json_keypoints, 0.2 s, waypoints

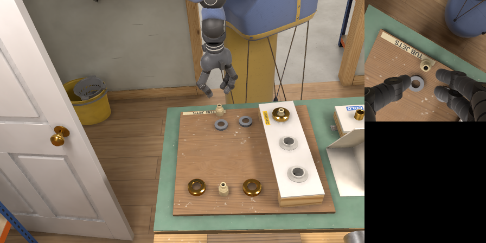R 428 -476 1023, 0 0 -100, 0 100 0, 38, tips 0 -34 177, 15 26 178, -15 26 178. Base. Camera 1328 -889 1880, -68 19 -71, 39 91 -13
{"arm": {"points": [428.4, -476.8, 1142.8, 427.9, -505.4, 1022.8, 427.9, -447.5, 1022.9], "thumb": [0.0, -34.4, 176.8], "index": [15.2, 25.9, 178.1], "middle": [-15.2, 25.9, 178.1]}, "base": [0.0, 0.0, 0.000]}

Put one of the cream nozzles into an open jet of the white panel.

{"arm": {"points": [426.5, -475.2, 1124.4, 425.8, -497.8, 1004.5, 425.8, -453.8, 1004.3], "thumb": [0.0, -26.4, 174.8], "index": [15.2, 17.9, 176.1], "middle": [-15.2, 17.9, 176.1]}, "base": [0.1, 0.1, 0.001]}
